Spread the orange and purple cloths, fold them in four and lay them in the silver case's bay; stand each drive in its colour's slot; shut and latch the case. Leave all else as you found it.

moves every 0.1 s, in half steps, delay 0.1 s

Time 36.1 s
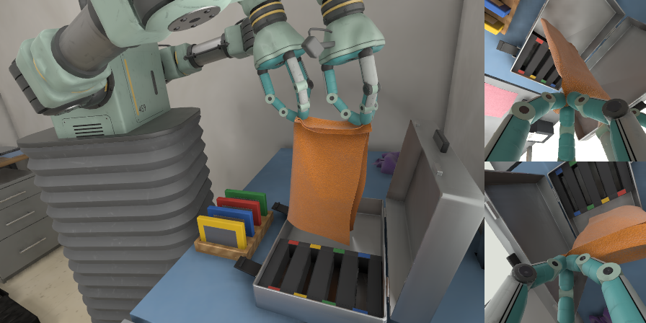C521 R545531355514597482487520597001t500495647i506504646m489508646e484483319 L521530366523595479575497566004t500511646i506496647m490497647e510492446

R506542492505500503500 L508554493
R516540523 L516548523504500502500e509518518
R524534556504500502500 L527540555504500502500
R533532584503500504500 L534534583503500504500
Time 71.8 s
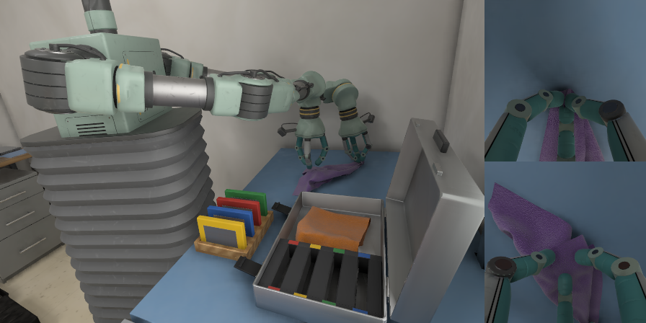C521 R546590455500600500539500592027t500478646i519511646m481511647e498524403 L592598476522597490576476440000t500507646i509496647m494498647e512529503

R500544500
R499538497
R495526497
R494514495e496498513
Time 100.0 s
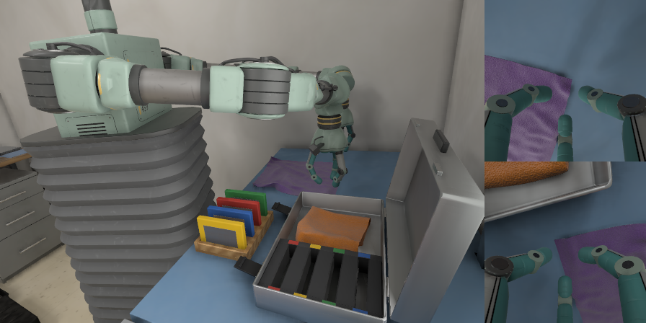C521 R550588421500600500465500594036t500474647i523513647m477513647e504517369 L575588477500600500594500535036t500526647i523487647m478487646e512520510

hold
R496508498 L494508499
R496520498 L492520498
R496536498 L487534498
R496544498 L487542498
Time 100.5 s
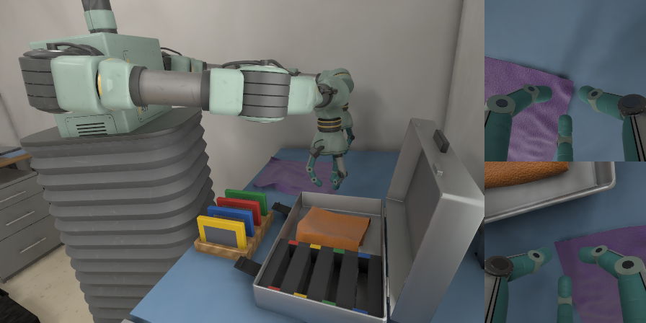C521 R550592422500600500465500594036t500474647i523513647m477513647e504519370 L574592477500600500594500535036t500526647i523487647m478487646e512522510

R496542498 L489540499
R496532500 L492534498
R496522498 L495520497
R496512498 L495512497
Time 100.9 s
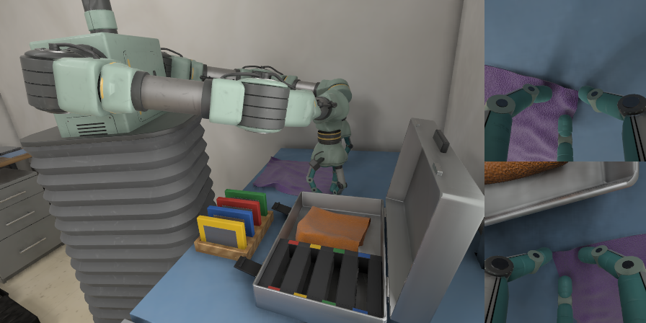C521 R550599422500600500465500594036t500474647i523513647m477513647e503524371 L573599478500600500593500536036t500526647i523487647m478487646e511526510

R496506498 L496504498
hold
Rm500501500
hold
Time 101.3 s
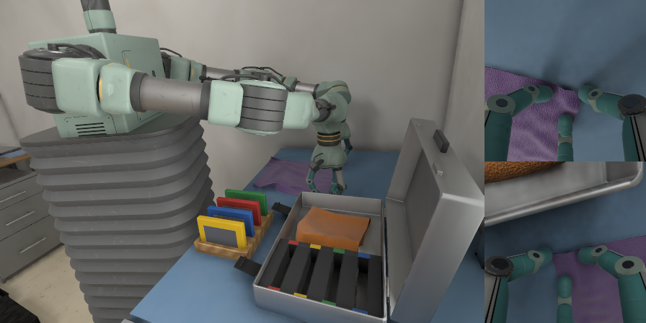C521 R550600422500600500465500594035t500474647i522512646m477512646e503524372 L573600478500600500593500536036t500526647i522488646m478487646e511526510

Ri500501500 Li500499501
Rt500506499i496498500m504499500 Lt500495500i496501501m503502501
Rt500506500
Lt500494500i496502501m503502501
R497504496500500500500t500504501i497498501m503498501 Lt500494500i496502500m504502500
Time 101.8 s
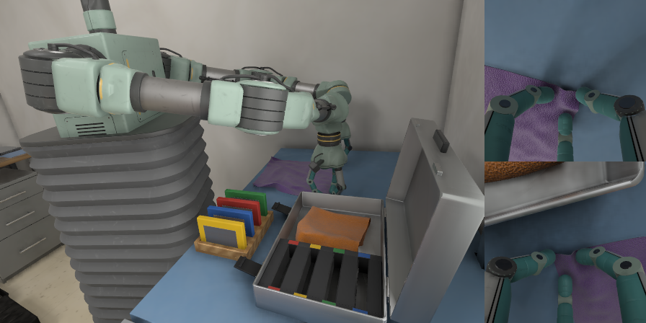C521 R550600422500600500465500594027t500480647i519511646m480511646e503524372 L573600477500600500593500535028t500521647i519489647m480489647e511526509

Rt500505500i497498501m503498501 Lt500495500i496503500m505502500
Rt500506500i497498501m504498501 Lt500495500i495503500m505503500
R497504496t500506499i496498500m505497500 Lt500495500
Rt500506500i496498500m501500500 Lt500495500i496502500m500501500
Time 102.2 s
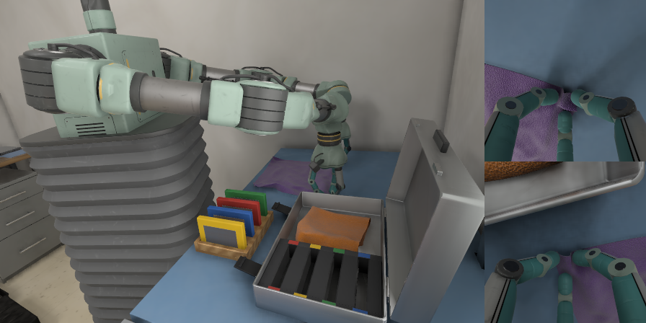C521 R550599422500600500465500594018t500486647i515508647m482510647e503524371 L573599477500600500594500535017t500514647i514492647m483490647e511526509

Rt500505500i495498500 Lt500495500i496502500m499500500
Rt500505500i495498500 Lt500494500i496502500
Rt500506500i495497500 Lt500495500i496502500
Rt500507499i500499500 Lt500494500i496502500
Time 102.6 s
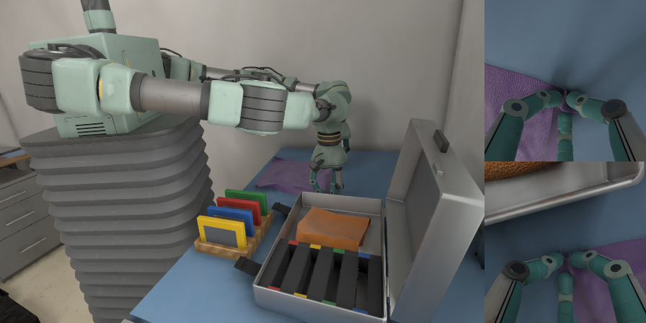C521 R550599422500600500465500594015t500489648i512508647m482511647e503524371 L573600477500600500594500535012t500509647i510494647m482489647e511526509

Rt500508499 Lt500494500i496503500
Rt500506497i495495497m505497498 Lt500493499i496503500
Rt500507496i489493495m510494496 Lt500496498i497503498m503502499
Rt500510494i484490492m514491493 Lt500491495i491507495m509505496
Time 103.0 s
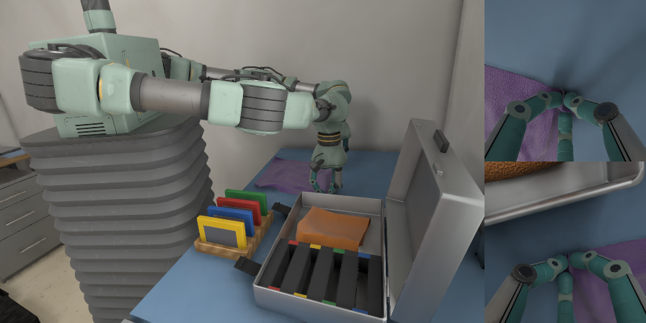C521 R550600422500600500465500594006t500495646i511507646m488507645e503524372 L573599478500600500593500535009t500506648i509493647m483490647e511526509

Rt500510494i484490492m512493494 Lt500487492i486510491m514508493
Ri485490492 Lt500486492i484511490m514508493
hold
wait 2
R499488497500500496500 L499488497
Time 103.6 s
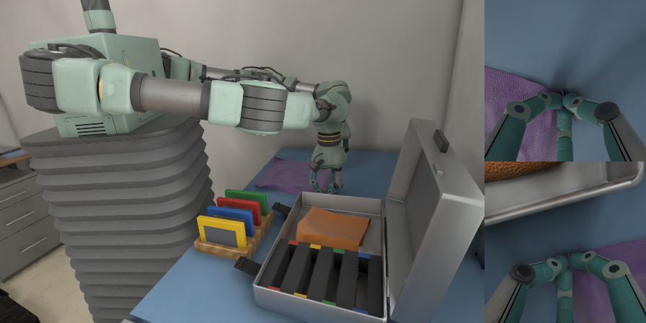C521 R550600422500600500465500594002t500495646i511507646m492504643e503524372 L573599478500600500593500535004t500506647i508493647m489493644e511526509

R500466496501500494500 L501466498499500497500
R503432495502500487500 L504430495496500494500
R501400494503500484500 L506400496495500491500
R500380496502500481500 L507378495496500489500
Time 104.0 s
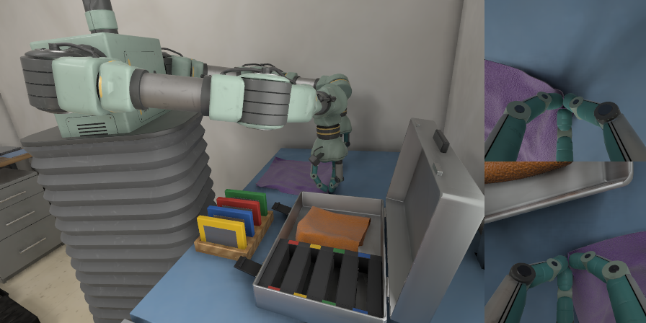C521 R551589421507600501465502594002t500495646i511507646m492504643e504518366 L574589477503600498593498535003t500505647i508493647m489493644e511521513

R501374494502502481500 L509372495496500489500e502446514
R504374495503502479500 L510372494496500489500e502442510
R505374494503502479500 L512374494496502489500e505438503
R505374494501500479500 L512372494496502489500e504434500
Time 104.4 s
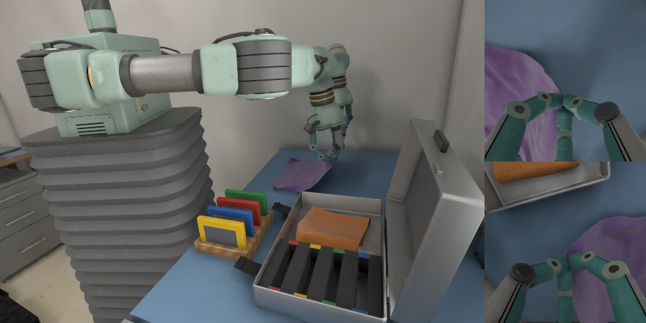C521 R553566421520598502466505594002t500495646i511507646m492504643e504503359 L577566476510599496593492535003t500505647i508493647m489493644e511509517

R504374495501500480500 L510372494495502491500
R499378497502500481500 L506378496495500491500
R491390500502500486500 L497388501
R471420510502500496500 L475420510502500501500
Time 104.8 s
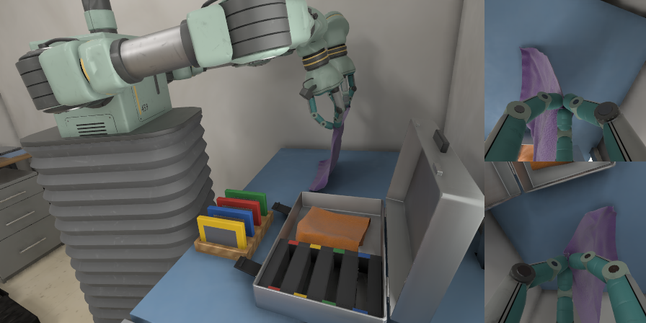C521 R553543421532595503467508594002t500495646i511507646m492504643e502489356 L579543476516599493593488535003t500505647i508493647m489493644e511496518

R447454523500500509500 L450454520504500511500
R421494535497500521500 L422496533508500520500
R406522544496500527500 L407522542512500526500
R404546543496500527500 L404546543513500528500
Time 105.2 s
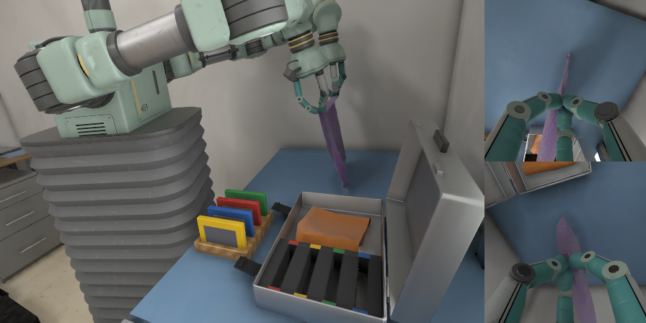C521 R541540427523597502466506594002t500495646i511507646m492504643e502485360 L566540481506600498594495534003t500505647i508493647m489493644e507492525

R408558538498500523500 L410558539511500528500
R416568533498500517500 L417568534512500526500
R421572531499500515500 L421574531512500526500
R423574532498500513500 L424574530511500523500
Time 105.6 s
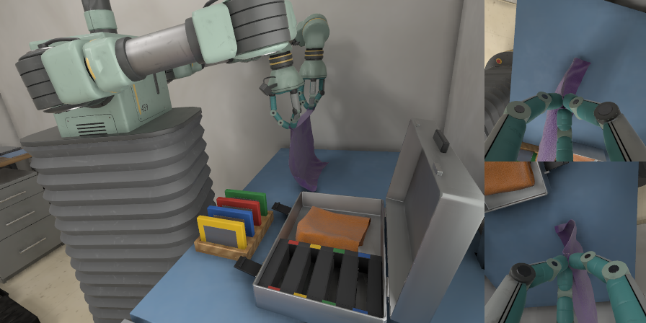C521 R523554435509600501466502594002t500495646i511507647m492504643e504494365 L548554490487599506593510535003t500505647i508493647m489493644e503497532

R424574533498500513500 L424576533511500523500
R425570531499500511500t500510494 L427572532509500522500
R432566527499500511500 L432566530509500522500
R446550521 L446550521507500517500
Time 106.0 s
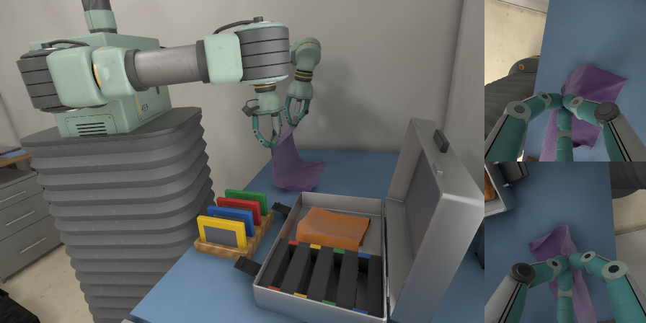C521 R511566441503600500466501594002t500495646i511507647m492504643e505504370 L536566496474596512591520536003t500505647i508493647m489493644e500503537

R463536513500500504500 L463534513506500512500
R480516506 L480516506
hold
R496498498
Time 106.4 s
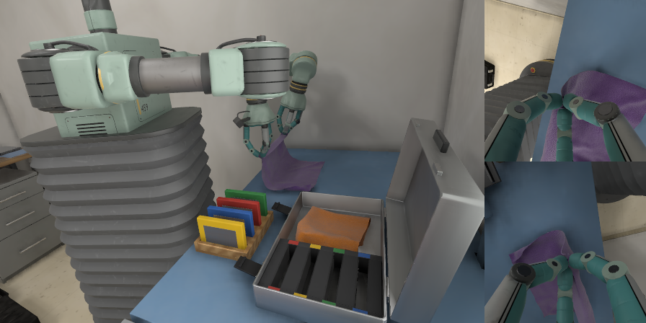C521 R506571443501600500466500594002t500495646i511507647m492504643e505509373 L531571498469594514590524536003t500505647i508493647m489493644e499506538

hold
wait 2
R518506495 L515504492498500495500
R540516490 L535514483495500487500
R570530487 L557528474492500480500
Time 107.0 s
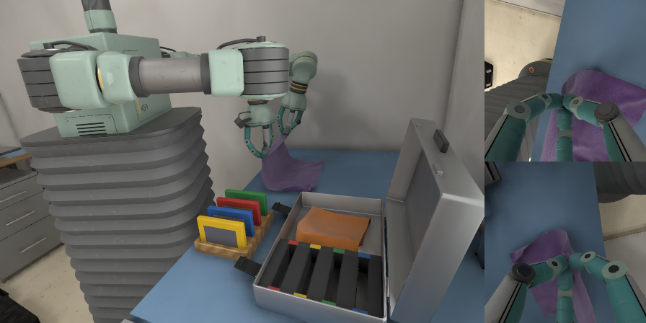C521 R511573442500600500466500594002t500495646i511507647m492504643e505509372 L536573496474596512591520536003t500505647i508493647m489493644e500507537

R588540487 L569538467490500475500
R592552493500498500500 L569550467490500475500
R584560500 L563558470490498475500
R574564507 L553562477491498478500e507558477
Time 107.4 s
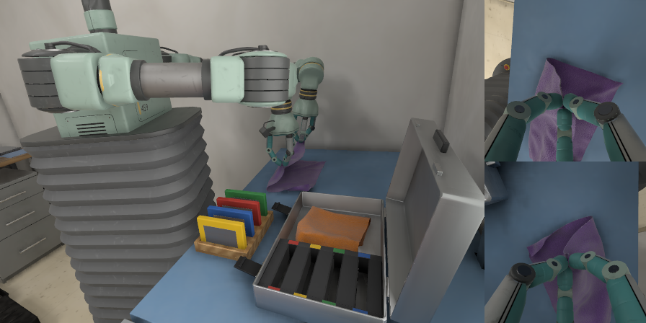C521 R526582441499600500465500594002t500495646i511507647m492504643e505514374 L548582490487599506593510535003t500505647i508493647m489493644e502514533

R569564509 L545562480492498480500
R556560504 L537560482494500486500
R543552498 L529556485494500488500
R526542492 L519546487497500492500
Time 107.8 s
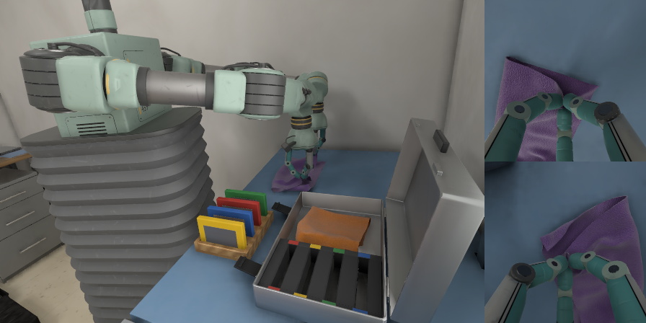C521 R538594442500600500465500594002t500495646i511507647m492504643e503521382 L556594487497600501594503535003t500505647i508493647m489493644e503523529

R511530486 L513534491499500493500
R496516480 L507518495
R485504475 L501504498499500497500
R481498471 L496498498
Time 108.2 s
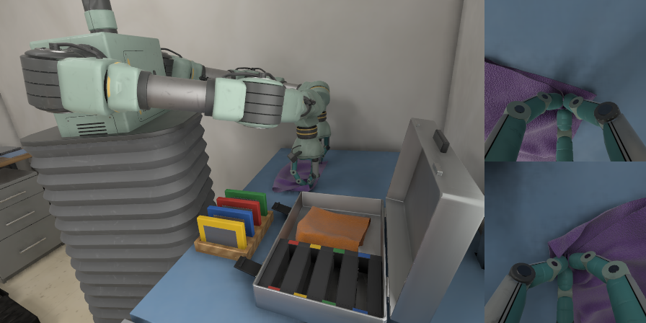C521 R539599439500600500465500594002t500495646i511507647m492504643e503524380 L559599486500600500594500535003t500505647i508493647m489493644e503527527

R479498470
R480498468
R479498470
R480496473 L498494499
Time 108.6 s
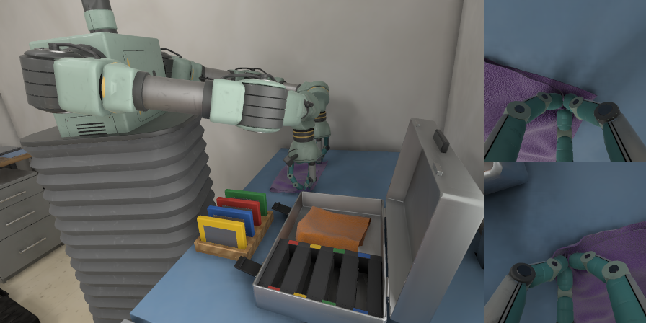C521 R535599433500600500465500594002t500495646i511507647m492504643e503524372 L559599486500600500594500535003t500505647i508493647m489493644e503527528

R481492480 L498492499
R486490491 L498488499
R490490497 L496486498
hold
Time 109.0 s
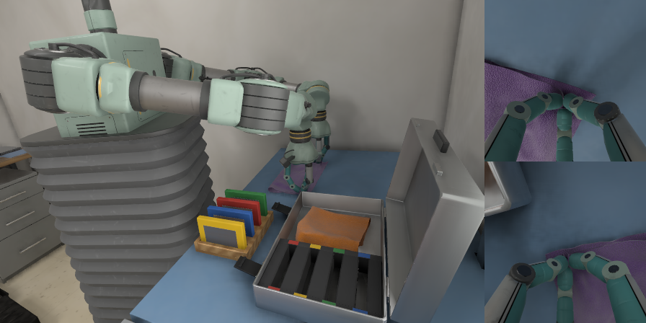C521 R533598431500600500465500594002t500495646i511507647m492504643e503523369 L558598486500600500594500535003t500505647i508493647m489493644e503526528

L498492499
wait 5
R498496499
hold
hold
R496496498
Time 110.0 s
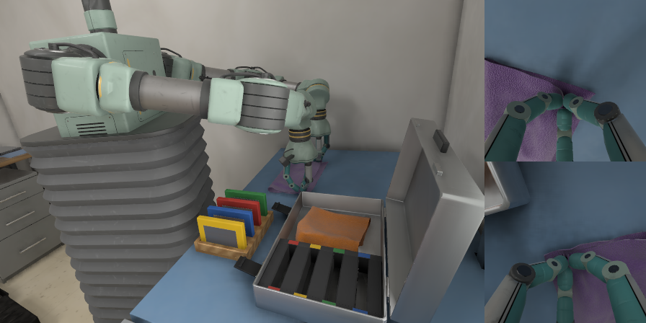C521 R533598432500600500465500594002t500495646i511507647m492504643e503523369 L559597486500600500594500535003t500505647i508493647m489493644e503526528

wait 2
Rt500508495i487491493m504498498 Lt500489494i488510492m507505496
Rt500499498i495496496m499501501 Lt500499497i496505496m502502499
Rt500489500i503501499m493504503 Lt500511499i506499499m496499502
Rt500486501i507503500m491506504 Lt500514500i509497500m493497503
Rt500485501i508504501m490506504 Lt500514500i510496501m493497503
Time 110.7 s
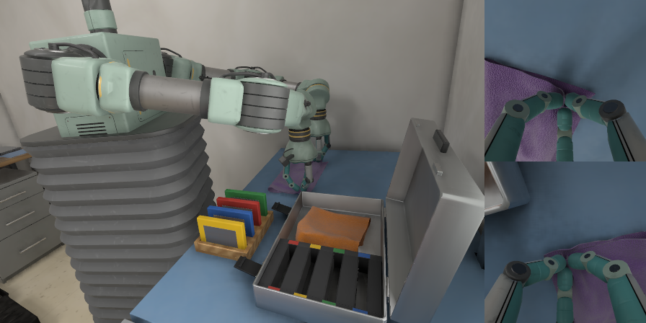C521 R533598431500600500465500594012t500487646i512507645m487507645e503523369 L559597486500600500594500535012t500513646i511493646m487492646e503526528

Rt500493501i506503502m495503502 Lt500507500i507497501m496498501
Rt500498500i502501500 Lt500502500i503499500
hold
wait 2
R498494499t500494500i505503501m495503500 L493484497t500506500i505497500m495497500
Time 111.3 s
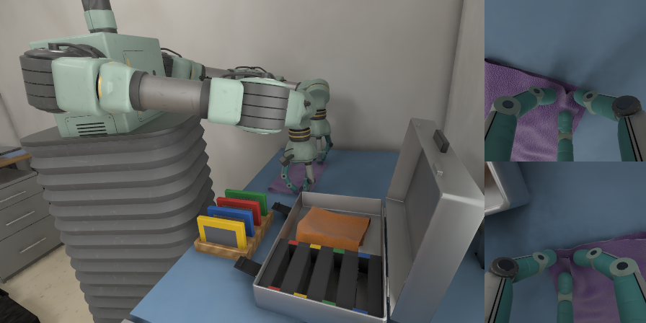C521 R533598431500600500465500594024t500480647i517510646m483510647e503523369 L558597486500600500594500535024t500520647i518490646m483490647e503526528

R498488499 L486472493501498498500
R496480498t500495500 L464460483499492497500
R496474498 L437460470497486496500
R498472499500504500500i501501500 L413468456496480494500
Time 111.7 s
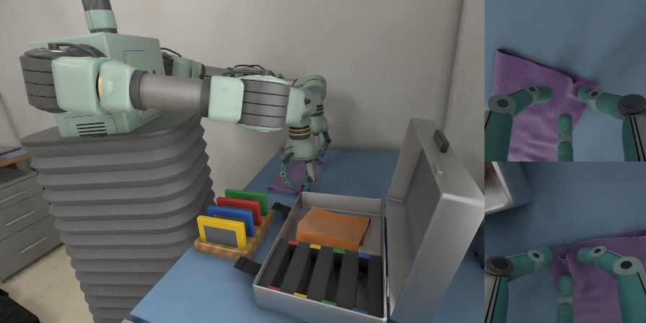C521 R533595431500600500465500594035t500474647i522512647m478513647e503521369 L553592483501600499592499540035t500526647i522487646m478487647e501523532

R499470502500508500500 L394480447496474494500
R501472503500516500500e501498507 L385486443496472494500
R505474504500524500500 L384486442495472493500
R507482503500528500500 L388488437494474495500
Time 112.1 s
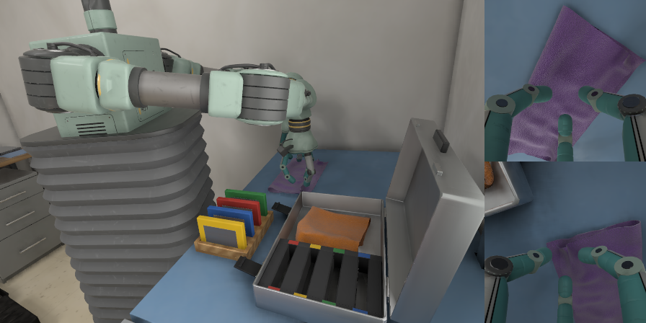C521 R533590432500600500474500597036t500474647i522513647m478513647e504520369 L533589473507600498584496555036t500526647i522487646m478487647e496526537

R507484503500524500500 L392490433494476495500
R504490502500516500500 L406494419496482498500
L422498409498488499500
L450500401
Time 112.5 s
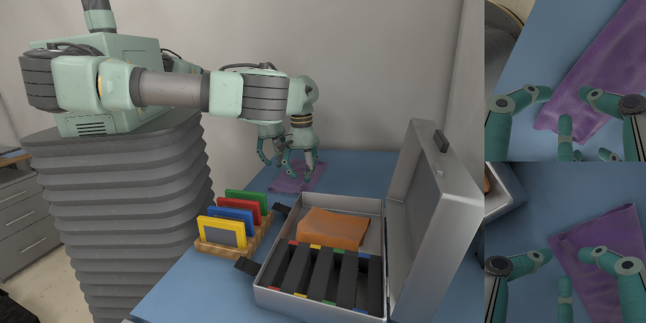C521 R535588433500600500485500599036t500474647i522513647m478513647e504519370 L515588459510599496576495565036t500526647i522487646m478487647e499531531

L476502402
L500500422e540498426
L510498447e528490451
L510496474e515490478
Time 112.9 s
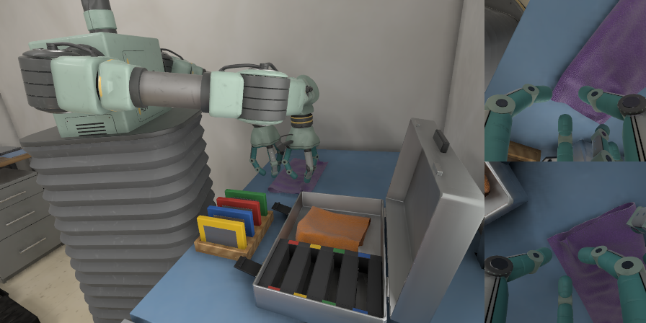C521 R535588433500600500485500599036t500474647i522513647m478513647e504519370 L513588444510599496575495566036t500526647i522487646m478487647e507532516

hold
L499498497
hold
hold
R499506497502502501500 L499508497
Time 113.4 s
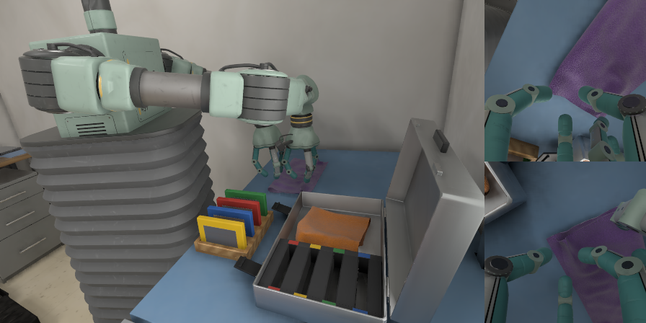C521 R535588433500600500485500599036t500474647i522513647m478513647e504519370 L513588443510599496575496566036t500526647i522487646m478487647e507532515

R501518498503504504500 L499520497501502503500
R503534499504506506500 L499536497504504506500
R504544502504506506500 L501544498505506507500
R502542501502504505500 L501542498504504506500
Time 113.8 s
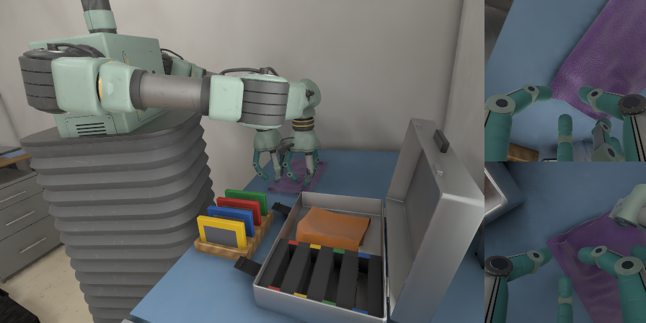C521 R535594433497600502489498599036t500474647i522513647m478513647e503524372 L514594443506600497577497564036t500526647i522487646m478487647e507535514

R500532500 L498532499
R498520499 L496520498
R496512498 L496512498
R497506496 L498506499
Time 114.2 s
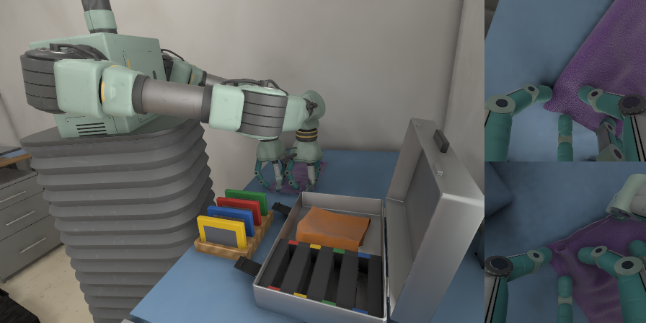C521 R536599434496600502489498599035t500474647i522513647m478513647e502527373 L514599443505600498578498563036t500526647i522487646m478488646e506538514

hold
Lm499499500
Li500499501
hold
Rt500505500i495497499m503498500 Lt500495500i497501501m504502501
Li497502501
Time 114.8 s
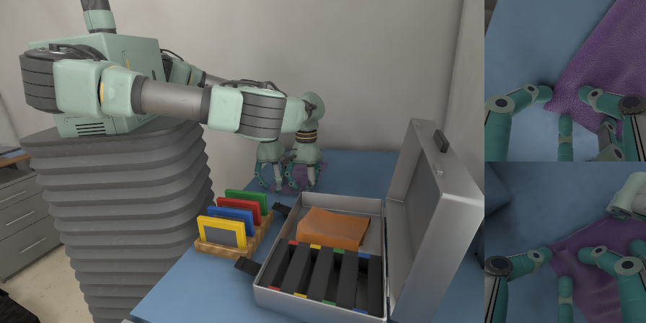C521 R536599433496600502489497599034t500475647i522513647m479513646e502527373 L513600443505600498578498563035t500525647i522487646m478488646e505538514

Rt500505500i495497500 Lt500495500m504502500
Rt500505500i496497500m503498501 Lt500495500i496502500m505502500
Rt500505500i496498500 Lt500495500i496502500m505502500
Rt500505500i495497500m503498501 L498502499t500495500i496502500m504502500
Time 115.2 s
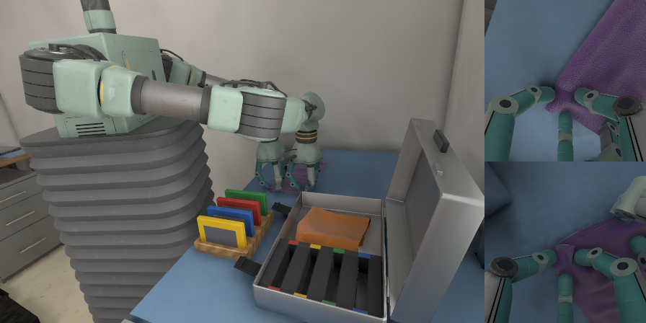C521 R536599433496600502489497599023t500481646i517510647m482511646e502527373 L514600443505600498578498563025t500520647i519489646m482490647e505538514

Rt500505500i495497500m503498500 Lt500495500i496502500m504502500
Rt500505500i495497500m503498500 Lt500495500i496502500m504502500
Rt500504500i495497499m503498500 Lt500495500i496502500m504502500
Rt500504500i495497499m503498501 Lt500495500i496502500m504502500
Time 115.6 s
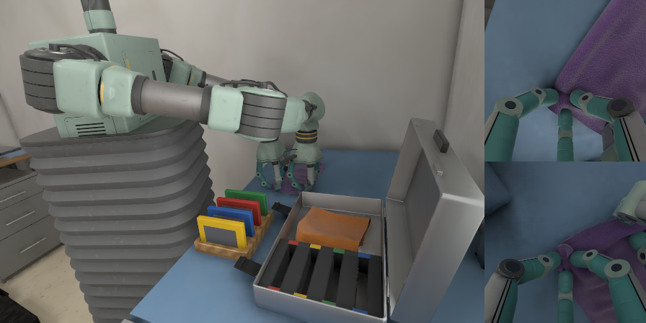C521 R536599433496600502489497599013t500487646i513508647m486508646e502527373 L514599443505600498577497563015t500514647i515492646m487493646e506538514

Rt500505500i494497499m503498501 Lt500495500i496502500m504502500
Rm503498500 Lt500494500i496502500m504502500
Rt500505500i499499499m504497500 Lt500499500i496503500m505502500
Rt500506500m504497500 Lt500500499i495503499m506503499
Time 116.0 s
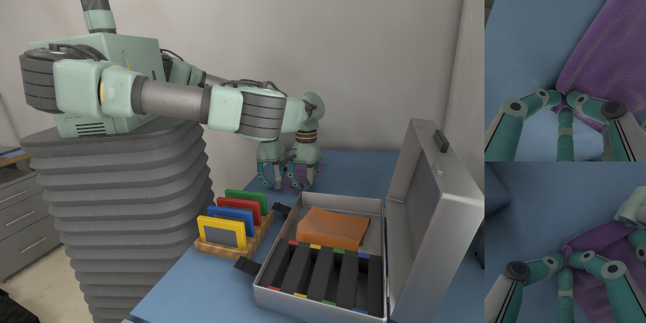C521 R535599434495600502489497599007t500491647i511507648m489507647e502527373 L514599442506600498577497563008t500510648i512493647m489494647e506538514

Rt500506499m504497500 Li494503499m502501499
Rt500503498i495497498m502498498 Li494503499
Rt500508495i489493495m508494495 Li494502499
Rt500512494i484491492m513491492 Li494503499
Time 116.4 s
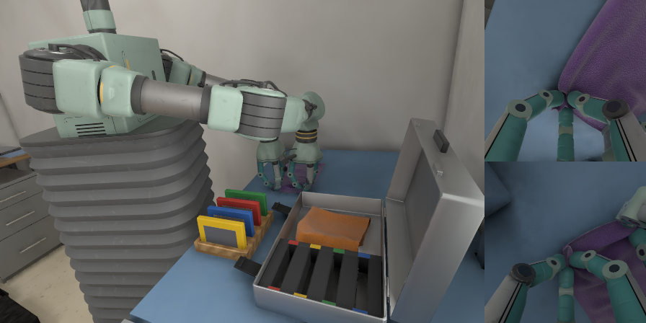C521 R536599433496600502489497599005t500493647i512507647m491507647e502527373 L514599442505600498578497563007t500512647i509496648m489495647e506538514

Rt500513493i483490490m515490491 Lt500495498i494503497m507503497
Lt500490496i489506493m512506494
R499502497 Lt500486493i485508489m516508490
Li486508490m516508491
Lt500488494
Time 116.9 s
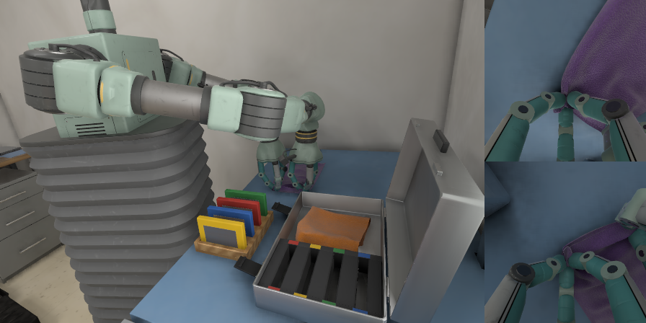C521 R535599433495600502489497599003t500494647i510507647m492506646e502527373 L514599442505600498578497563004t500511647i507496647m490495647e506538514

hold
hold
R499490497 L496490500
R500474496 L496476500
R501450494 L496452498
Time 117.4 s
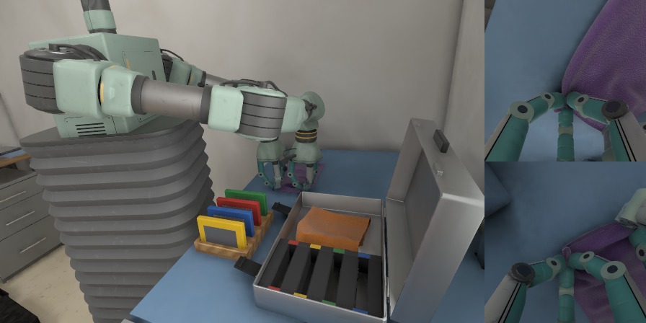C521 R536598433495600502489498599002t500494647i510507647m493506646e502526373 L514598442505600498578498563003t500510646i507495647m491496646e506537513

R501434494 L497436496
R500436496 L498436495
R497452496 L495452496
R497472496 L496474498
